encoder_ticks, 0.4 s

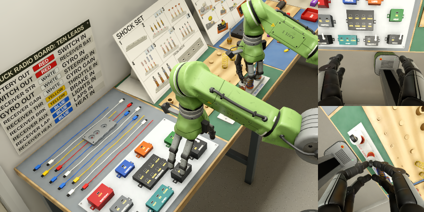R joints -13 10 23 84 110 159 154, 512 -95 112, 0 0 -100, 86 -51 1, 7, tips 18 -11 146, 18 11 146, -18 8 146, -18 -7 146. L joints 16 -15 68 62 115 153 -171, 471 311 152, 0 0 -100, 0 -100 0, 126, tips 18 74 147, 18 -74 147, -18 -74 147, -18 74 147. Torso joints 813. Base. Camera 117 815 910, 49 -54 -69, -79 -61 -8
1895,2163,2313,3001,3296,3861,3801,7,18,-11,146,18,11,146,-18,8,146,-18,-7,146,2233,1880,2818,2754,3361,3793,103,126,18,74,147,18,-74,147,-18,-74,147,-18,74,147,813,0,0,2048

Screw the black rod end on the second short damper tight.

1903,2158,2391,2896,3377,3772,3260,21,18,-19,147,18,19,147,-18,17,147,-18,-18,147,2233,1880,2819,2754,3361,3793,103,126,18,74,147,18,-74,147,-18,-74,147,-18,74,147,813,0,0,2048
